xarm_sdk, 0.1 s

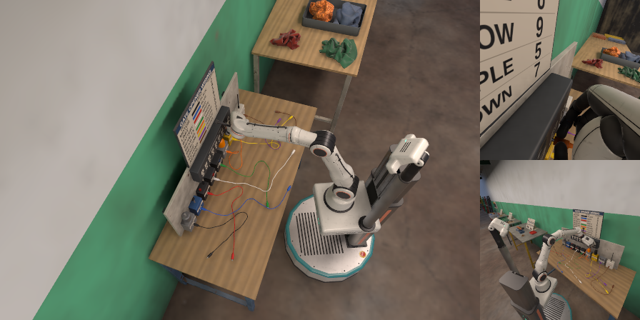R 659 -401 249, 38 -14 -92, -34 -94 0, 0, tips 21 53 154, 27 80 157, 9 64 89, -14 61 79, -32 60 72. Base. Camera 560 721 1819, 2 -50 -87, -100 5 -5
arm.set_servo_cartesian([659.1, -401.1, 249.3, 179.9, -23.6, -19.8])
arm.set_gripper_position(0)
arm.move_thumb(21.2, 52.6, 154.1)
arm.move_index(26.9, 79.9, 157.2)
arm.move_middle(9.4, 64.3, 89.4)
arm.move_ring(-14.4, 61.0, 79.5)
arm.move_little(-31.6, 59.7, 72.5)
base.move(0.0, 0.0, 0.0)

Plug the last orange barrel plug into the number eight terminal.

arm.set_servo_cartesian([659.1, -399.2, 249.3, 179.8, -23.5, -19.4])
arm.move_thumb(27.4, 68.1, 146.6)
arm.move_index(29.2, 64.0, 147.7)
arm.move_middle(9.4, 63.9, 88.9)
arm.move_ring(-14.6, 61.2, 78.7)
arm.move_little(-30.3, 59.3, 72.3)
base.move(0.3, -0.1, 0.0)
